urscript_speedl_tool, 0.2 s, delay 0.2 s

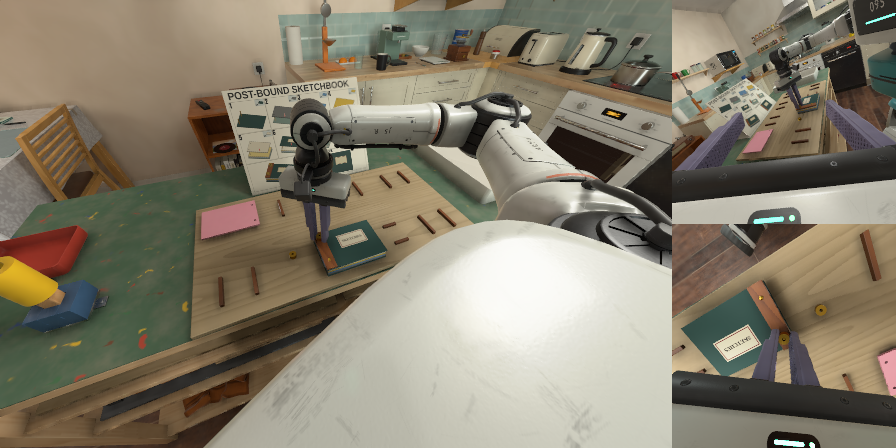R -40 402 352, 0 100 0, -96 0 27, 16. L -399 209 45, 74 7 67, 63 27 -73, 128. Base. Head -45 46. Camera 460, 0 72 69, 100 0 0

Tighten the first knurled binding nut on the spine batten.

speedl(in_tool([0.004, -0.003, 0.000, -0.03, 0.03, 1.95]), a=5) # right
rq_move(255) # right
speedl(in_tool([0.000, 0.000, 0.000, 0.00, 0.00, 0.00]), a=5) # left
rq_move(0) # left
set_base([0.000, 0.000, 0.00])
set_head([0.00, 0.00])
